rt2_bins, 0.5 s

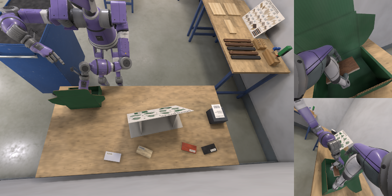R 380 -223 322, 13 22 -97, 48 84 26, 72, tips 15 -12 123, 15 105 123, 6 43 74, -10 40 66. L 504 -122 101, 1 -26 -96, -100 -4 0, 31, tips 18 -15 111, 15 -78 111, 6 -45 62, -10 -43 56. Base. Camera 1019 259 1039, -44 10 -89, 8 99 8

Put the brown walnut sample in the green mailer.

0 128 128 128 128 128 128 65 128 128 128 128 128 128 128 128 128 128 128 128 128 128 74 128 128 128 212 128 128 128 128 128 128 128 128 128 128 128 128 128 128 128
